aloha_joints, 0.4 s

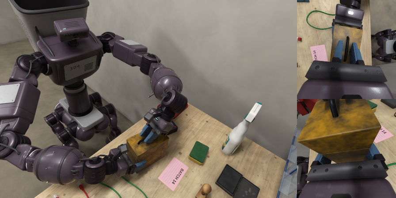R joints 74 51 -43 76 -51 48 -67, 805 -115 67, 22 93 -31, 97 -23 1, 85. L joints 111 26 -60 41 -64 81 -65, 817 -72 166, -15 -63 -77, -97 23 0, 22. Torso joints 149. Camera 1049 -362 683, -48 58 -66, 73 68 7
[1.930, 0.456, -1.052, 0.724, -1.122, 1.422, -1.135, 0.24, 1.296, 0.894, -0.751, 1.330, -0.888, 0.834, -1.176, 0.90, 0.149]

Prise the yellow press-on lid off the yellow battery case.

[1.932, 0.458, -1.052, 0.728, -1.121, 1.423, -1.130, 0.00, 1.294, 0.890, -0.749, 1.324, -0.887, 0.836, -1.182, 0.80, 0.149]
